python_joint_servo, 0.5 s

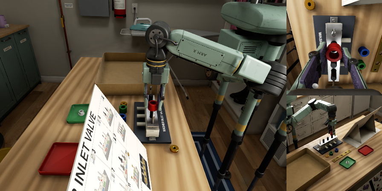R joints -94 108 69 103 68 105 75, 575 283 1010, 0 0 -100, 100 0 0, 33. Torso joints 611. Base. Camera 638 844 1383, -4 -85 -52, -100 2 4
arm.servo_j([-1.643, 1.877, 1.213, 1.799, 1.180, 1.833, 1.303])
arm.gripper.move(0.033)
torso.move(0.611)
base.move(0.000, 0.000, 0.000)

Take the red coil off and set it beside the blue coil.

arm.servo_j([-1.458, 1.880, 1.304, 1.625, 1.240, 1.809, 1.319])
arm.gripper.move(0.028)
